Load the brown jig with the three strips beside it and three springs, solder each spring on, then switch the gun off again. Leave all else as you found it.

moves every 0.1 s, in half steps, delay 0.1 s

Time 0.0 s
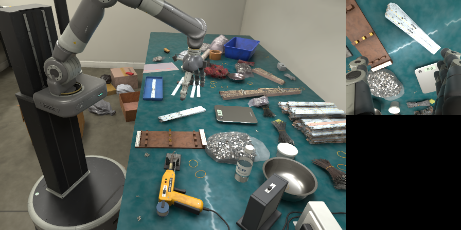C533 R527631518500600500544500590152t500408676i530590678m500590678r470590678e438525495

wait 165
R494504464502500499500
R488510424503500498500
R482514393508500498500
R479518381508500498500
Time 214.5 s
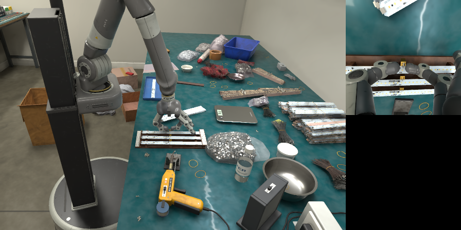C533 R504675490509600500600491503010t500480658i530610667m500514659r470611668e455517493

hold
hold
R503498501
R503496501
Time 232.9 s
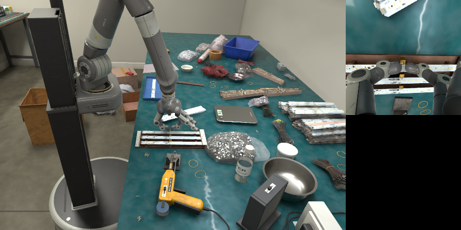C533 R504674490509600501600491503006t500485658i530623659m500514660r470625657e453517494

hold
hold
hold
hold
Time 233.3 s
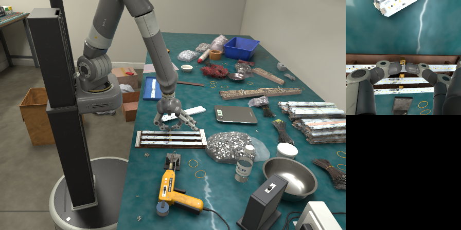C533 R504674490509600501600491503006t500485658i530623659m500514660r470625657e453517494

hold
hold
hold
hold
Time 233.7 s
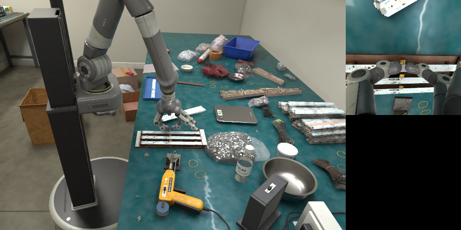C533 R504674490509600501600491503006t500485658i530623659m500514660r470625657e453517494

hold
hold
hold
hold
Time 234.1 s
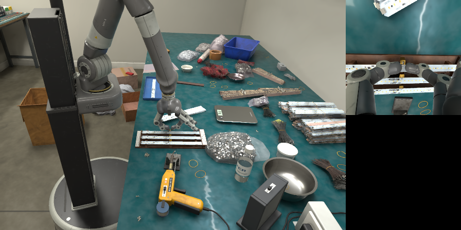C533 R504674490509600501600491503006t500485658i530623659m500514660r470625657e453517494

R500504500
R500508500
R502508499
R500504500
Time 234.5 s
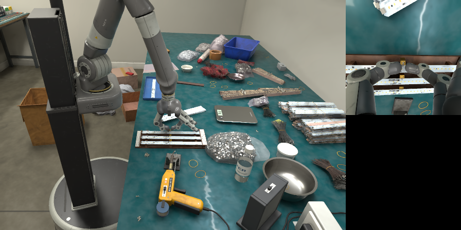C533 R504675490509600501600491503005t500485658i530623659m500514660r470625657e454517493

R500504500
hold
Rt500499501
hold
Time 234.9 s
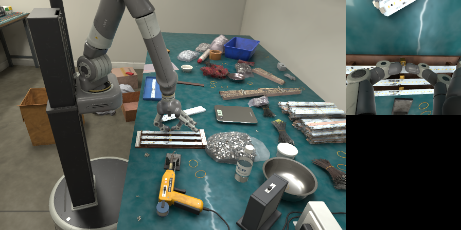C533 R504675490509600501600491504005t500485657i530623659m500514660r470625657e455517493

Rt500498501
hold
Rt500501501i500502498m500498500
Rt500504501m500495500
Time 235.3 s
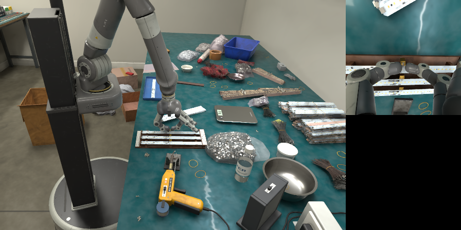C533 R504675490509600501600491504005t500485657i530623659m500514660r470625657e455517493

hold
Rt500503501m500495500
R501502502t500503501
Rt500499500i500502498m500497499r500499501
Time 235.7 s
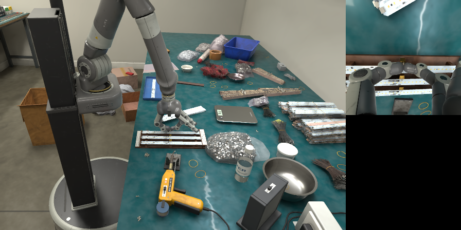C533 R504675490509600501600491504000t500488657i530622660m500510661r470625657e455517493

Ri500499501m500497498r500496503
Rt500501499i500498502m500496497r500494505
Ri500497502m500497498r500495504
Rr500493506
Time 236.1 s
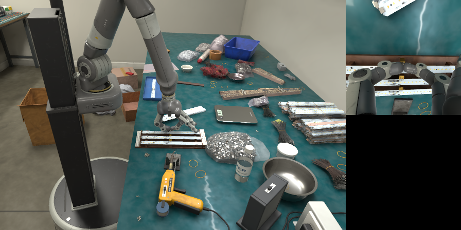C533 R504675490509600501600491504000t500488657i530620662m500509660r470620661e455517493

Ri500498502r500493505
Ri500495504r500496503
R500500500t500501500
R500496500i500498501r500498501
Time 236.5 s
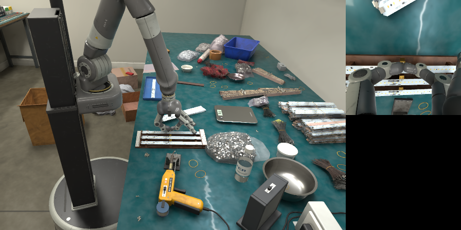C533 R504675490509600501600491504000t500488657i530615665m500509660r470613666e455517493

R500494500
R498492501i500499500
Ri500497502r500499501
R500498500
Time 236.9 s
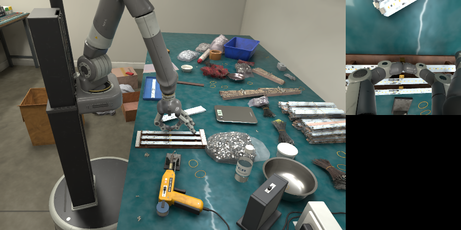C533 R504674490509600501600491504000t500488657i530613666m500509660r470611667e453517494

hold
hold
hold
hold
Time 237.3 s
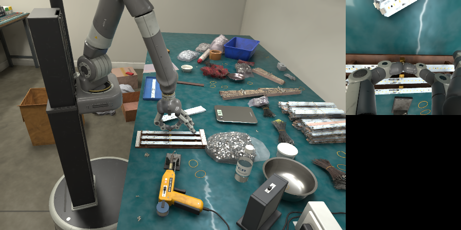C533 R504673490509600501600491504000t500488657i530611668m500509660r470611668e453517494

hold
hold
hold
hold
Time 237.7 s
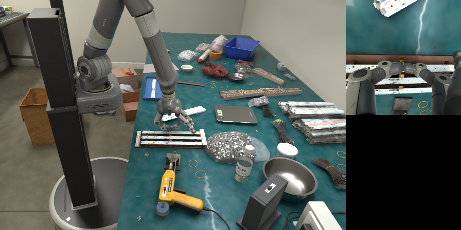C533 R504674490509600501600491503000t500488657i530611668m500509660r470611668e453517494

hold
hold
hold
hold
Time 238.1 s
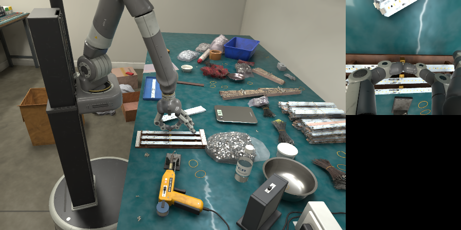C533 R504674490509600501600491503000t500488657i530611668m500509660r470611668e453517494

hold
hold
hold
hold
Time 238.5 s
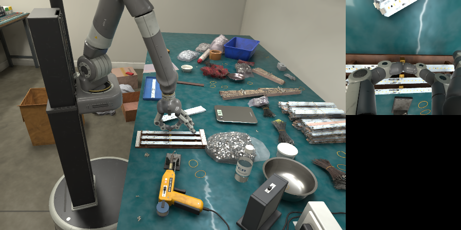C533 R504674490509600501600491503000t500488657i530611668m500509660r470611668e453517494

hold
hold
hold
hold
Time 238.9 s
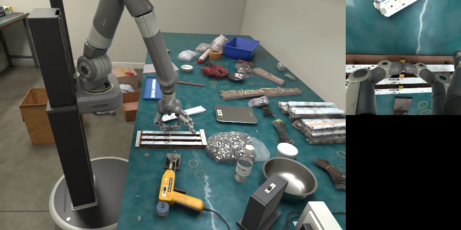C533 R504674490509600501600491504000t500488657i530611668m500509660r470611668e453517494

hold
hold
hold
hold
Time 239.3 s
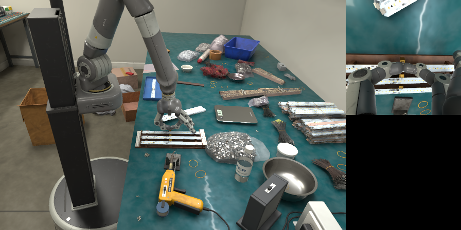C533 R504674490509600501600491503000t500488657i530611668m500509660r470611668e453517494

hold
hold
hold
hold
